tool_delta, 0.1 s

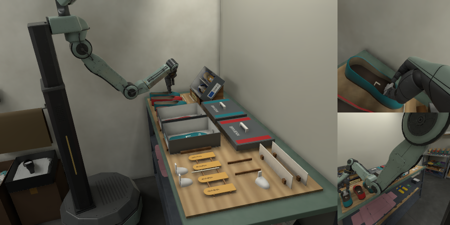R -46 692 1934, 1 100 3, -16 -2 99, 11, tips 20 36 149, 21 78 151, 8 54 82, -14 49 75. Base. Camera 767, -3 41 91, 100 7 0

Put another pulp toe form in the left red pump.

R498489482500500507500t500500500i500500500m500500502r500499502
